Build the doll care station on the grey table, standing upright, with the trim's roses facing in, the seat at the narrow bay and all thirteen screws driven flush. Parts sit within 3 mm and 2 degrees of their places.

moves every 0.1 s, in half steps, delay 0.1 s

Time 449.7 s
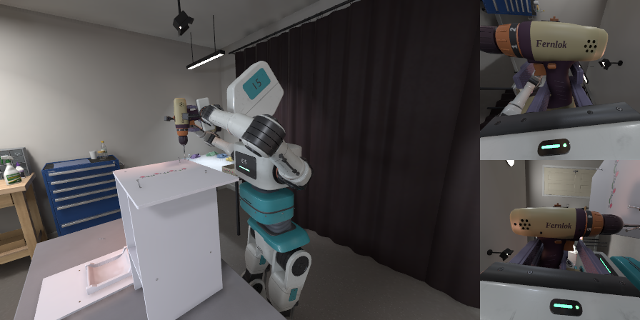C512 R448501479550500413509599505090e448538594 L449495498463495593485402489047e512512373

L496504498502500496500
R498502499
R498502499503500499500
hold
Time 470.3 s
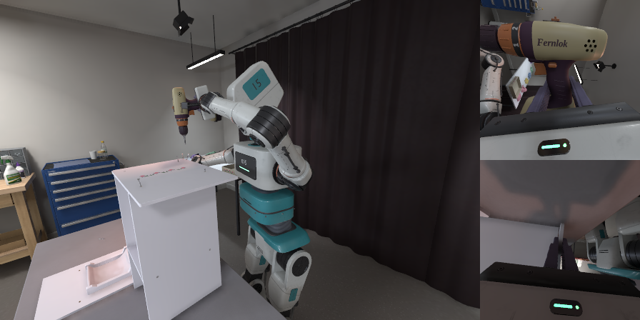C512 R432662481553555436577500564009e429572567 L449483498464493593480403485047e516506375

R489500508
hold
hold
hold
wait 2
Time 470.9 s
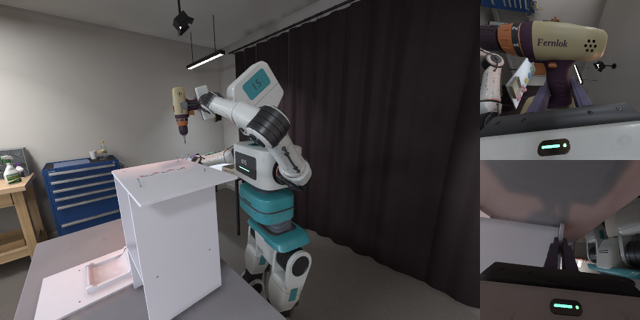C512 R432662481553555436577499564009e429572567 L449483498464493593480403485047e516506375

hold
hold
hold
hold
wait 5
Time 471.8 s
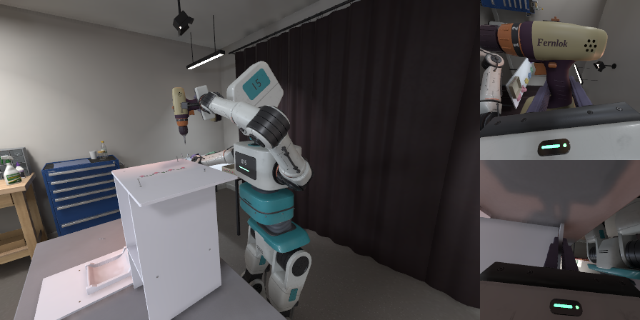C512 R432662481553555436577499564009e429572567 L449483498464493593480403485047e516506375

R500500500500500500500
hold
hold
hold
R500500500500500500500
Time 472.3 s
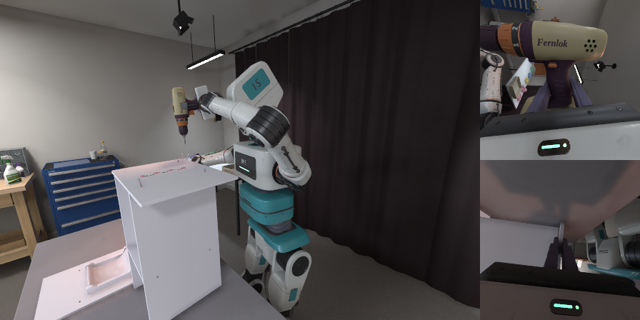C512 R432662481553555436577500564009e429572567 L449483498464493593480403485047e515506375

hold
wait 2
R501500498500500500510
R501500498500500500507
hold
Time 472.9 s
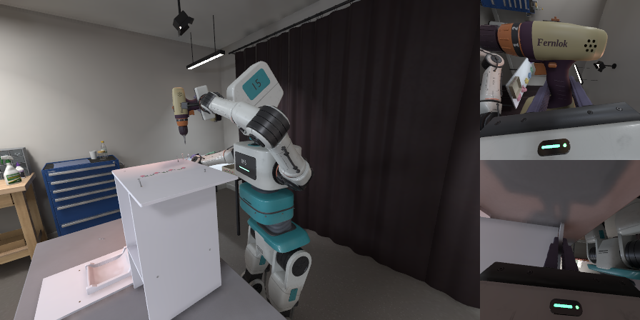C512 R432662481553555436577500564009e429572567 L449483498464493593480403485047e516506375

hold
R502498501500500500505
hold
hold
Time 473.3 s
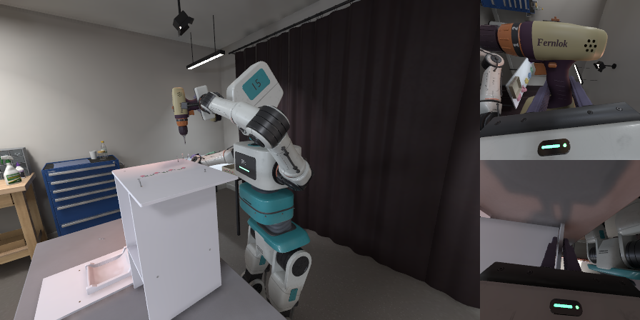C512 R432662481553556436577500564016e429572567 L449483498464493593480403485047e516506375

hold
hold
hold
hold
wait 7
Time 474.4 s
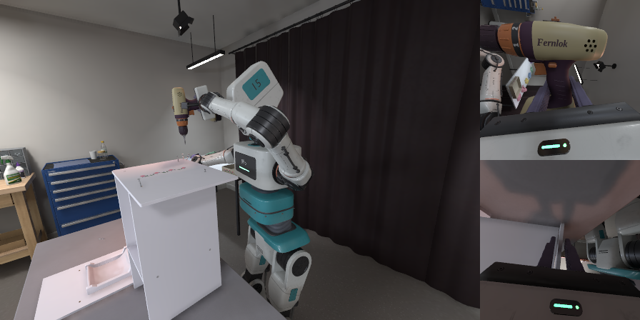C512 R432662481553556436577500564024e429572567 L449483498464493593480403485047e516506375

R500500500500500500476
hold
hold
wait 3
R496500503
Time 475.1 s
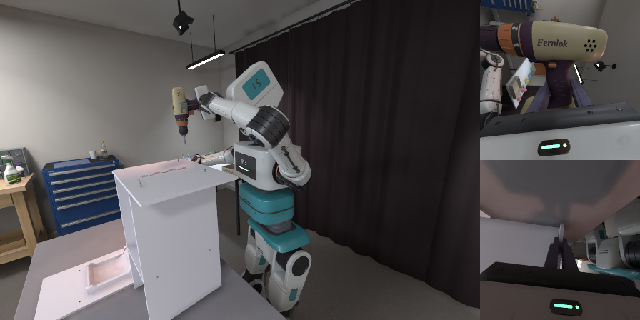C512 R432662481553555436577500564009e429572567 L449483498464493593480403485047e516506375

R489500508
R483500512501502503500
R480500513
R484500510
R485500508502502501500
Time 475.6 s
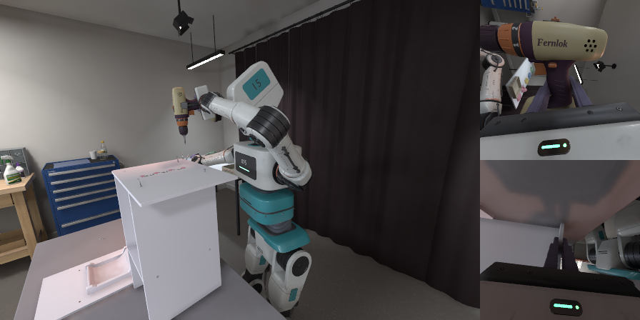C512 R430662482553556436577500564009e429572567 L449483498464493593480403485047e516506375

R488500507
R487500509
R487500509
hold
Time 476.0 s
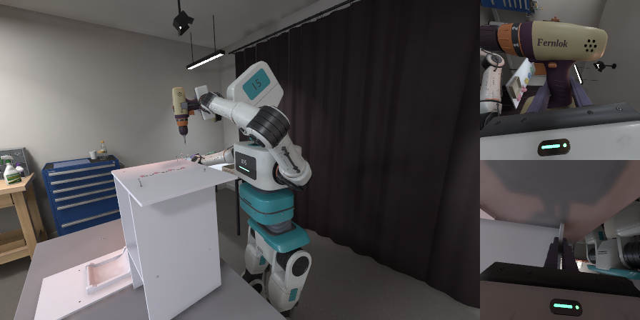C512 R429662483553556437577500564009e429572567 L449483498464493593480403485047e516506375

R491500505501502503500
hold
hold
hold
hold
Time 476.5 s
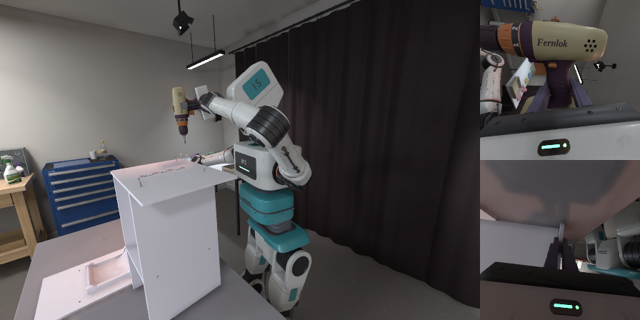C512 R429662483553556437577499564009e429572567 L449483498464493593480403485047e516506375

hold
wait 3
R491500500
R489500499
R487500496
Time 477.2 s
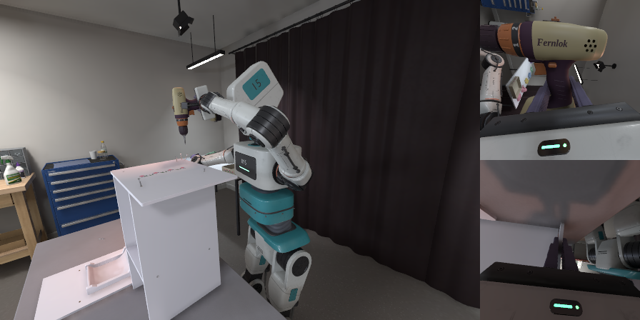C512 R429662483553556437577499564009e428572567 L449483498464493593480403485047e516506375

hold
R487500496
hold
hold
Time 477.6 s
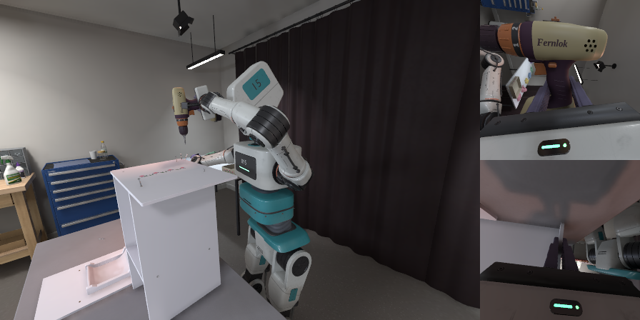C512 R428662483553556437576500565009e428572566 L449483498464493593480403485047e516506375

hold
hold
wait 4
R500500500500500500500
hold
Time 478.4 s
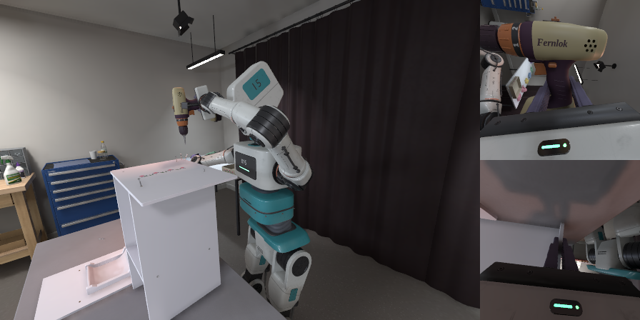C512 R428662483554556437576500565009e428572566 L449483498464493593480403485047e516506375

hold
hold
R500500500500500500510
R500500500500500500507
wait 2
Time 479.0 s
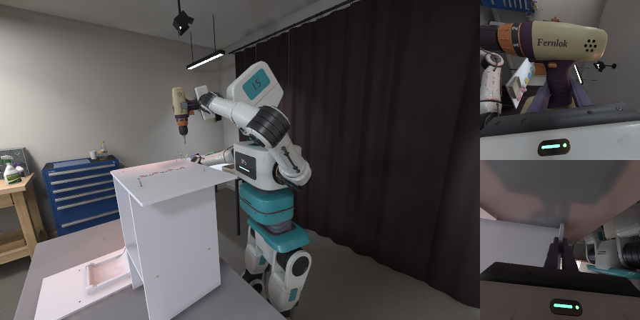C512 R428662483554556437576500565012e428572566 L449483498464493593480403485047e516506375

R501500498500500500514
hold
R502498501
hold
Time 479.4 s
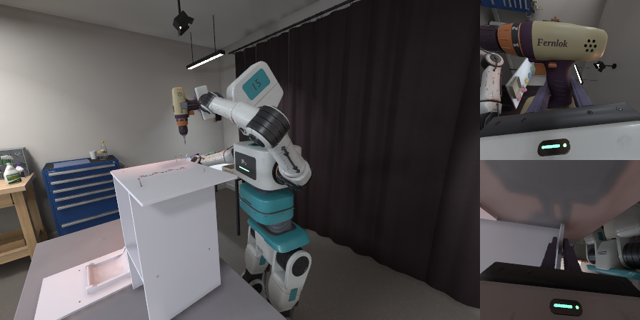C512 R428662482554556437576500565016e428572566 L449483498464493593480403485047e516506375

hold
hold
R500498500
R488476505500504500500
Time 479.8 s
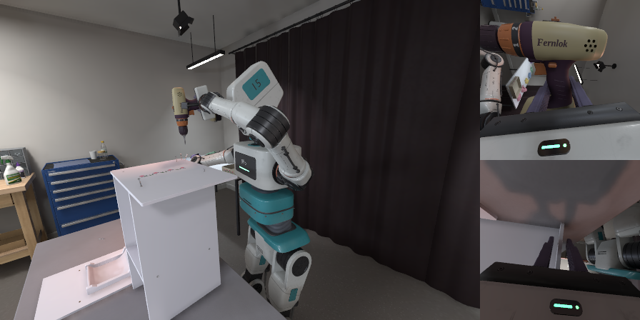C512 R428662483554556437576500565032e428572566 L449483498464493593480403485047e516506375

R478452514498504499500
R478434518495500497500
R481426520494496495500
R484416519494496495500
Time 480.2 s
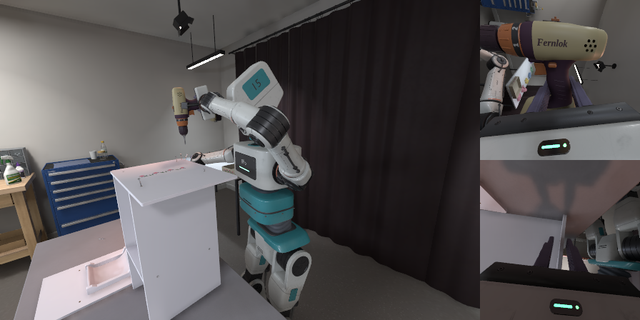C512 R423649486554554435577500564032e429566571 L449483498464493593480403485047e516507375

R485410517492498494500
R488402516491500491500
R488394516491500491500
R492390512489498490500e510466520
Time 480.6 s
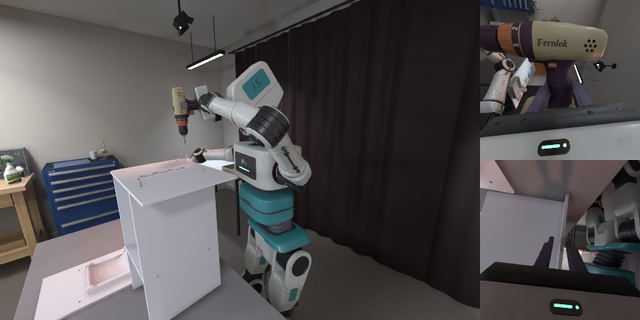C512 R420631490557548433577500564032e431561576 L449483498464493593480403485047e516507375

R496390509489498490500
R499390502487500489500
R504388495486500488500
R512390488486500488500
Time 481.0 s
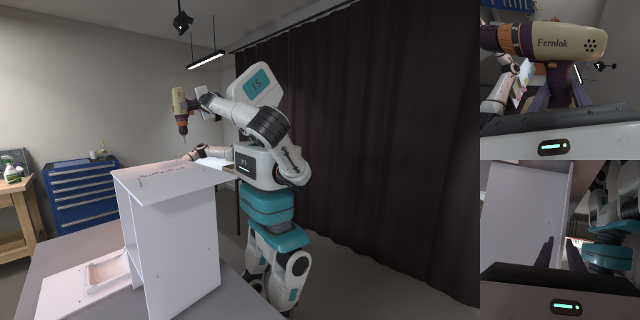C512 R419607491560538429576500565032e435555581 L449483498464493593480403485047e516507375

R516390481486500488500
R519394480486498487500
R520400478487498489500e505484504
R520410477489500490500e506478505
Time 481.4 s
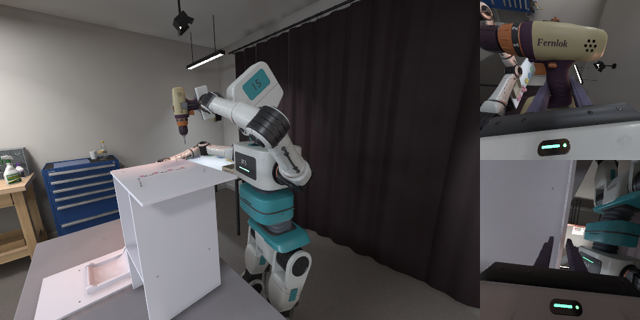C512 R423581486563524426576500565032e437551584 L449483498464493593480403485047e516506375

R520420477491500491500e502484501
R520436477492500494500
R519450480493500496500
R512470490
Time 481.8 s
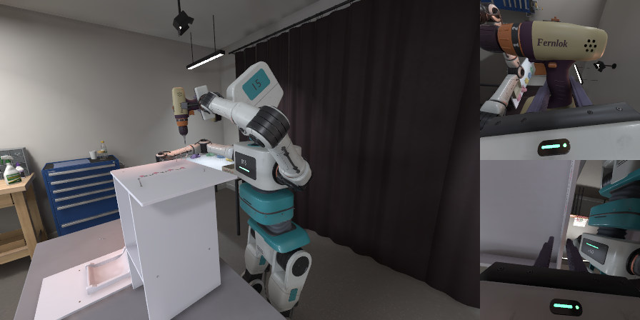C512 R427566482564517425576500565032e438548585 L449483498464493593480403485047e516507375

hold
hold
hold
R501500498
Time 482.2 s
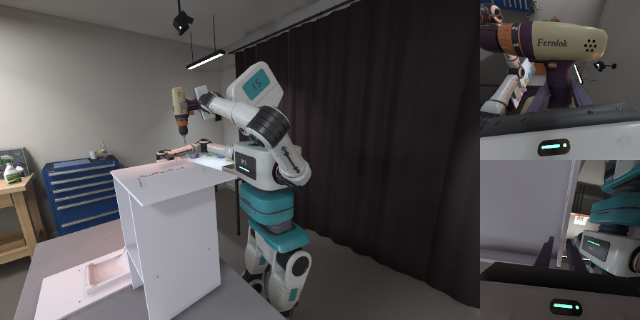C512 R428565481564516425576500565032e438548585 L449483498464493593480403485047e516507375

hold
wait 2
R506500501499498497488
R509500500499496497500
R509498500
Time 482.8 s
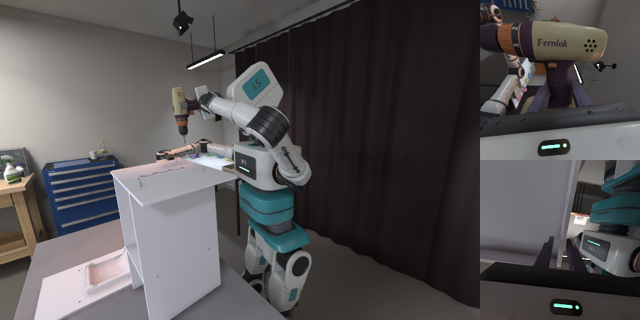C512 R428565481564516425576500565032e438548585 L449483498464493593480403485047e516507375

R507498499500496500500
hold
hold
hold
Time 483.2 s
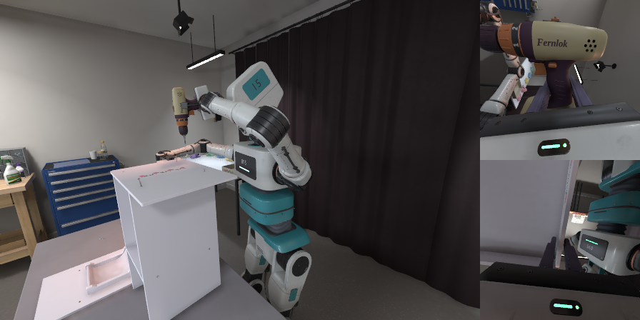C512 R429565481566515427574500567020e437548584 L449483498464493593480403485047e516507375

R502500501500500500480
hold
hold
hold
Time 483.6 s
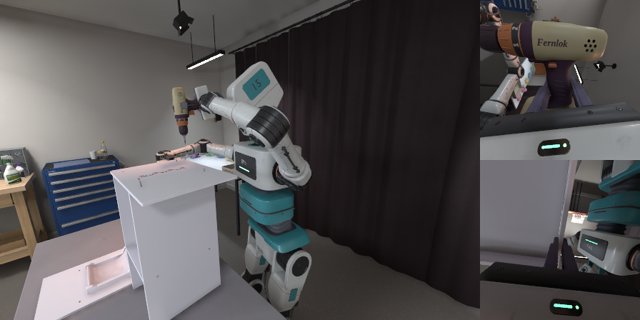C512 R430565481567515427574500567009e437548584 L449483498464493593480403485047e516507375

hold
R501500498
R502500496
R503500495
hold
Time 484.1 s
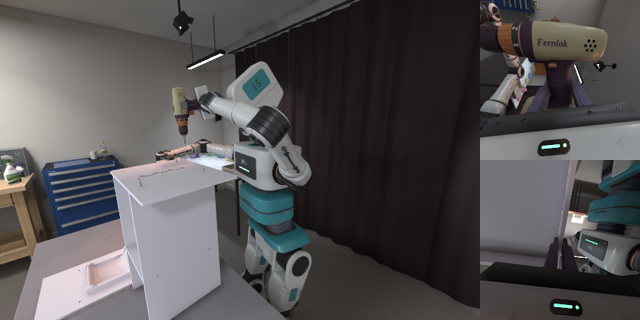C512 R430565481567515427574500567009e437548584 L449483498464493593480403485047e516507375

hold
R504500495
hold
hold
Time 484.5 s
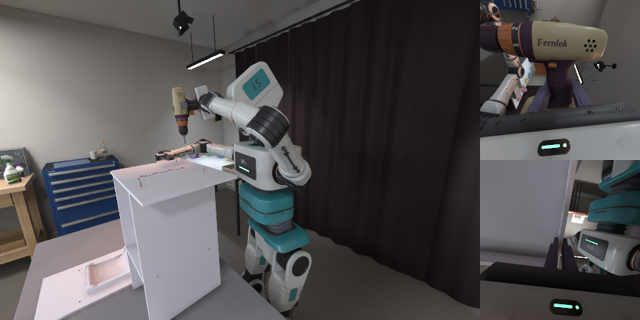C512 R430565481567515427574500567009e437548584 L449483498464493593480403485047e516507375

R504500497
hold
hold
hold
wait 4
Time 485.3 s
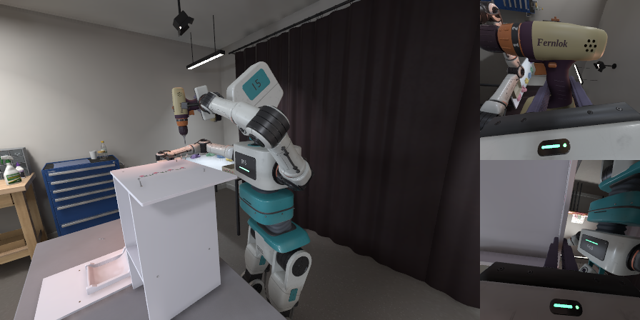C512 R430565481566515427574500567009e437548584 L449483498464493593480403485047e516507375

hold
hold
R504500495
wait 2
R504500497500502500500
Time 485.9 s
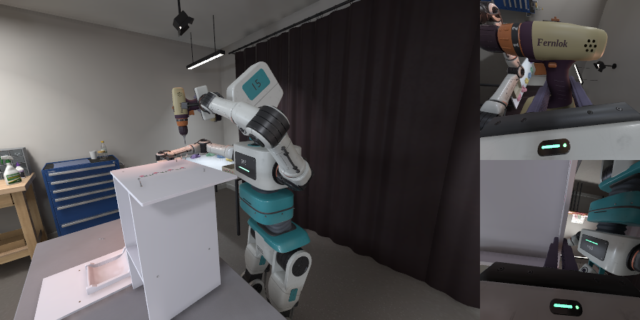C512 R430565481566515427574500567009e437548584 L449483498464493593480403485047e516507375

R503500499500502500510
R503500499500500500509
hold
hold
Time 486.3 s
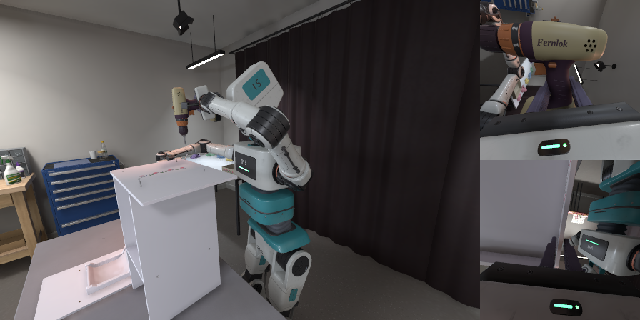C512 R430565481566515427574500567019e437548584 L449483498464493593480403485047e516507375

R500498500498502499515
hold
R502500501500500500500
hold
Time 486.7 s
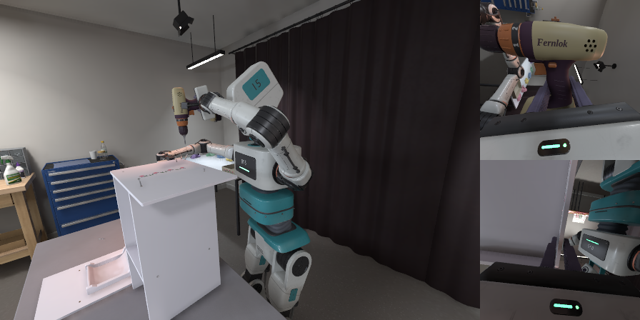C512 R430565481566514426575500566028e438548585 L449483498464493593480403485047e516507375

hold
hold
hold
hold
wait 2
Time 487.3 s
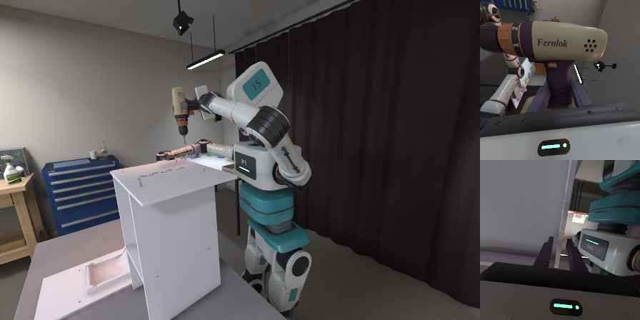C512 R430565481566515426575500567034e438548585 L449483498464493593480403485047e516507375

hold
hold
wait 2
R485496517 L501492503
R470492534 L499488506499498502500
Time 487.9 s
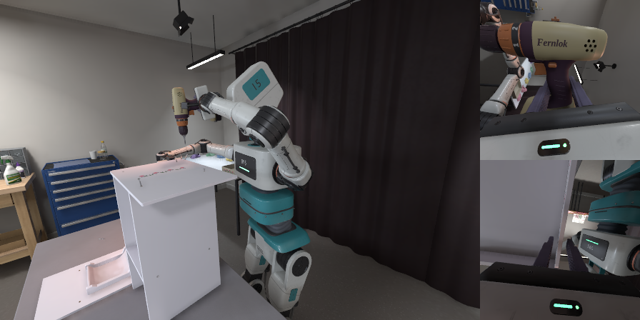C512 R429565481566515426574500567034e438548585 L449483498464493593480403485047e516506376

R465490543 L495486511
R468488542499500502540 L495486511497498501500
R471476541494500508540 L494490508497498501500
R479458539487502518540 L494496508497498501500
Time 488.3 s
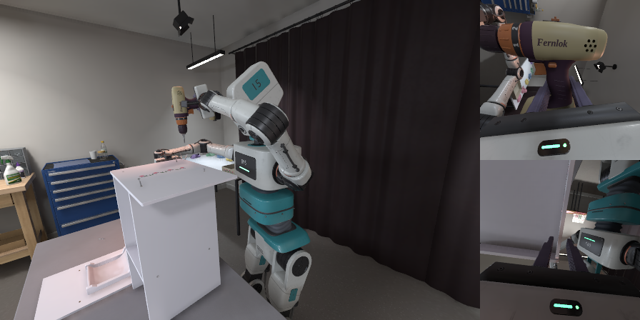C512 R422563489566515426575500566034e438548585 L448482500463494593481403486047e516504378

R496428531474504534540 L493504505495496502500
R514402522464504547520 L496508500
R524390519458504553500 L499508497496496503500
R524390519456506554500e534488530 L498510495
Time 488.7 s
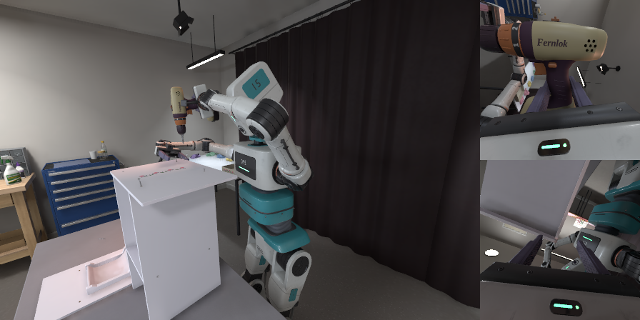C512 R421548496560516422573530562090e443547590 L446483501461497592481402489047e516502379

R524390519457506552500 L498508495497498501500
R523388520457506552500 L499510497497498501500
R523388520457504552500 L501506498497498501500
R524388519458504553500 L501506498497498501500
